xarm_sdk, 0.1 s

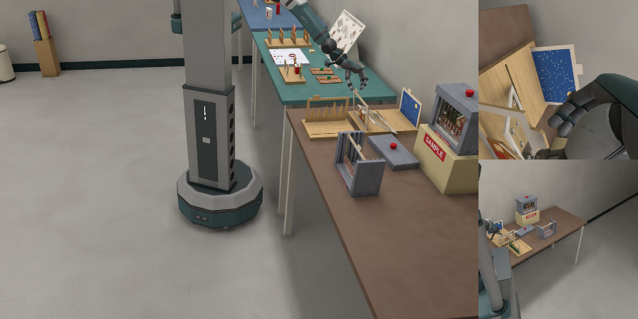R -76 -777 171, -52 -33 -79, 49 -87 5, 29, tips 15 25 124, 21 69 125, 4 69 125. Base. Camera -2027 -967 974, 78 32 -54, 38 -93 0
arm.set_servo_cartesian([-76.3, -777.3, 170.6, 176.6, 38.0, 27.1])
arm.set_gripper_position(254)
arm.move_thumb(15.2, 25.1, 124.2)
arm.move_index(21.2, 68.9, 125.5)
arm.move_middle(4.3, 68.7, 125.3)
base.move(0.0, 0.0, 0.0)

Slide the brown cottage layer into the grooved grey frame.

arm.set_servo_cartesian([-75.0, -777.2, 156.4, 176.4, 38.1, 27.0])
arm.set_gripper_position(257)
arm.move_thumb(15.4, 24.8, 124.2)
arm.move_index(21.2, 69.2, 125.5)
arm.move_middle(4.3, 68.8, 125.2)
